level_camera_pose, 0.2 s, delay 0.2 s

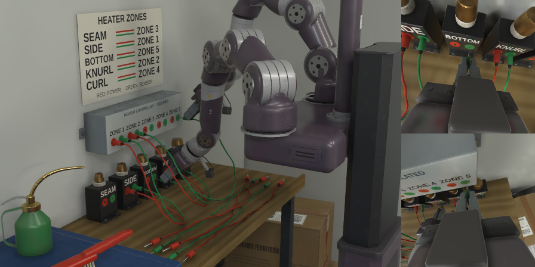R -39 438 1874, -60 72 37, 52 0 85, 9. L -114 612 1733, -61 71 35, 50 1 86, 10. Base. Camera 680, 0 26 97, 100 1 0
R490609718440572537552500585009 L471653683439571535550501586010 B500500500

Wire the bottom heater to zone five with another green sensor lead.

R490609718440572537552500585000 L469652684440571537553500585000
